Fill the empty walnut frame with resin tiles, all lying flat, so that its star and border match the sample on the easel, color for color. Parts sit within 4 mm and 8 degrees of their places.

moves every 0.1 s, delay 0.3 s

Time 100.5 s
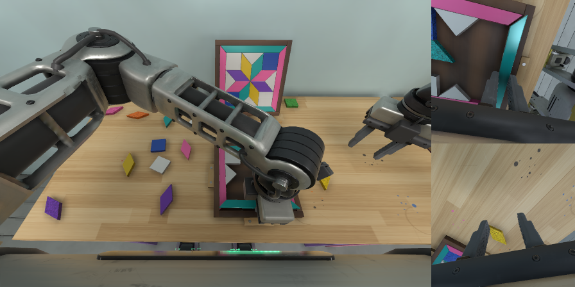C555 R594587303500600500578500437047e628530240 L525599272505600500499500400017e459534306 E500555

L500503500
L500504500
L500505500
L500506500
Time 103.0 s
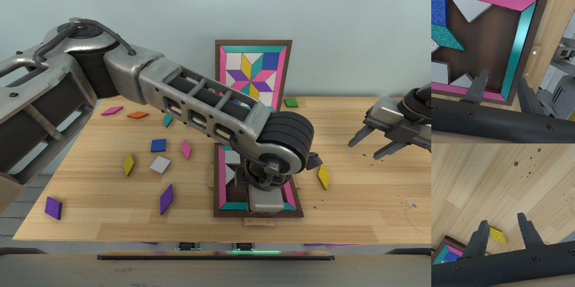C555 R594587303500600500578500437047e628530240 L513595280500600500496500400048e444531308 E500555

L436500524500505500500
L434500519500505500500e431492467
L432501514500505501500
L432500508500505501500
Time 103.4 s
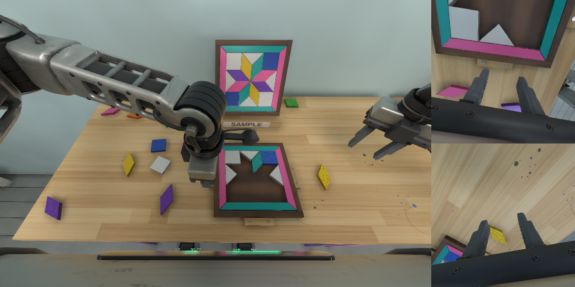C555 R594587303500600500578500437047e628530240 L487595293500600500488500401048e412529301 E500555

L431500502500505501500
L431500496500505501500
L432501489500506501500
L433501482500506501500
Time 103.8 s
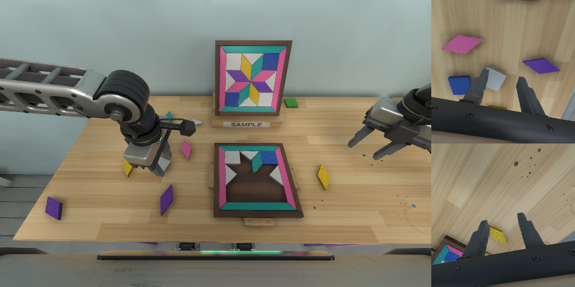C555 R594587303500600500578500437047e628530240 L457595298501600500481500402048e384527280 E500555

L435501477500505501500
L437503471500505501500
L440505467499505501500e500509414
L446507465499505501500
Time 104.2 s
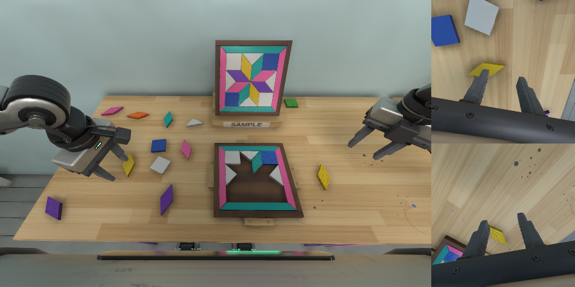C555 R594587303500600500578500437047e628530240 L431595293500600500473500404048e371529254 E500555

L454509467500504500500
L469507476500503501500
L483504487
hold
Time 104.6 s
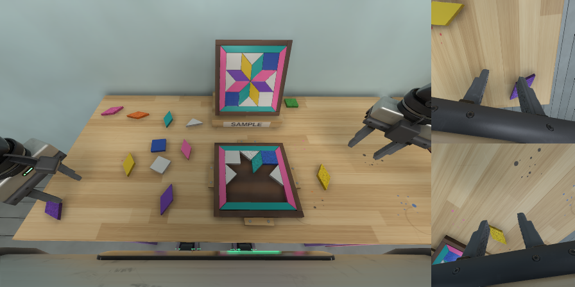C555 R594587303500600500578500437047e628530240 L403597278501600500465500406048e372532210 E500555

L498500499
hold
hold
L500507500
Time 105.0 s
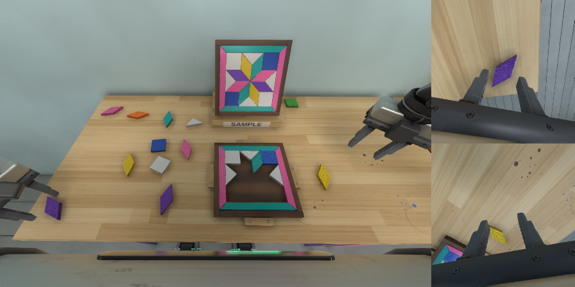C555 R594587303500600500578500437047e628530240 L397599273500600501463500407048e374532205 E500555

L500513500
L500514501e499503504
L500512500
L500508500
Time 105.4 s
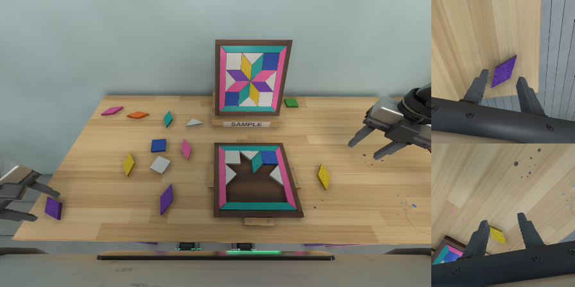C555 R594587303500600500578500437047e628530240 L396602272500600500463500407048e374531206 E500555

L500504500
L500501501
hold
L500500500500500499471
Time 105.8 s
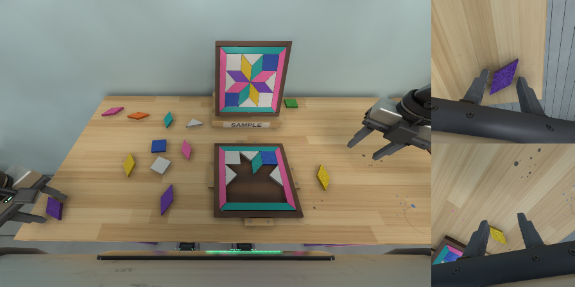C555 R594588303500600500578500437047e628530240 L396606272500600500463500407048e373532207 E500555

hold
L500500500500500500500
L500500500
hold
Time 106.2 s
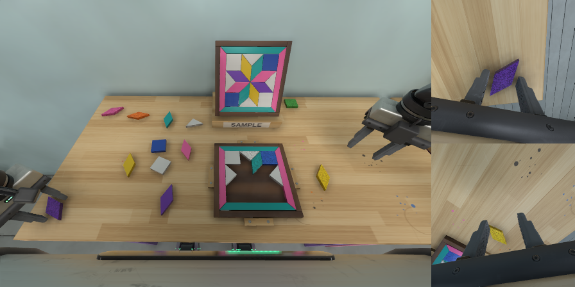C555 R594588303500600500578500437047e628530240 L396606273500600500463500407030e374532207 E500555

hold
L500493500
L501487501
L508482506500499500500
L517481514500498500500
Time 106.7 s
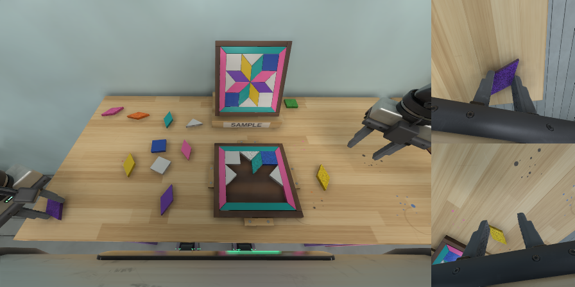C555 R594588303500600500578500437047e628530240 L396605273500600500463500407030e374532206 E500555

L532486524500497500500
L546493532500495500500
L555497535500495500500
L560499533500494500500
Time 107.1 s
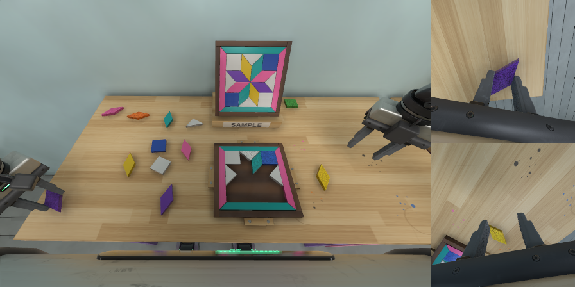C555 R594588303500600500578500437047e628531240 L404598279500600500466500406030e371532216 E500555

L564500529500494499500
Re500501500 L566501524500494499500e525493586
L567501520500494499500e535493580
L568500516501494499500
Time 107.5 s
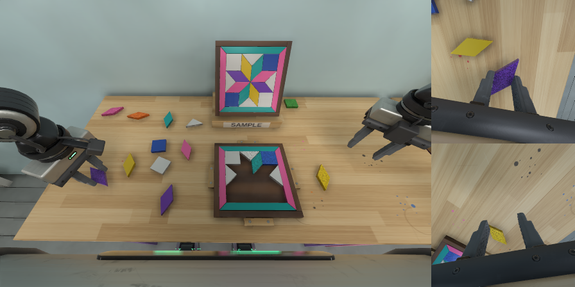C555 R594588303500600500578500437047e628530240 L430597293499600500474500403030e371529254 E500555

L569499512501494499500
L570500509500494499500
L570501505500494499500e563503548
L570501502500494499500e566502539
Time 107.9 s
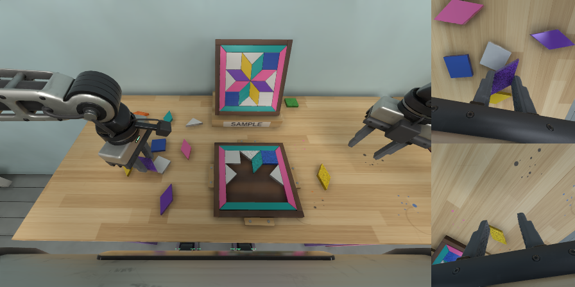C555 R594587303500600500578500437047e628530240 L456596299500600500482500402030e384527280 E500555

L570502499500494499500
L569504497500494500500
L564506496501494499500
L556507495501495499500
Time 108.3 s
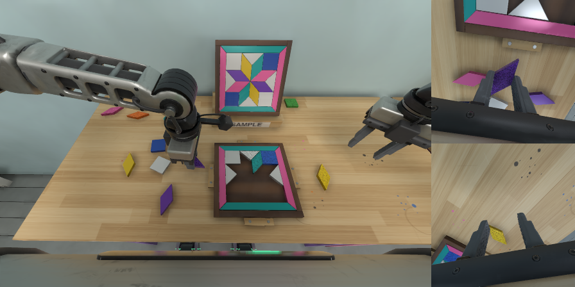C555 R594587303500600500578500437047e628530240 L490597300500600499491499400030e420529304 E500555

L538505496501496499500
L521503498
L508501501
hold
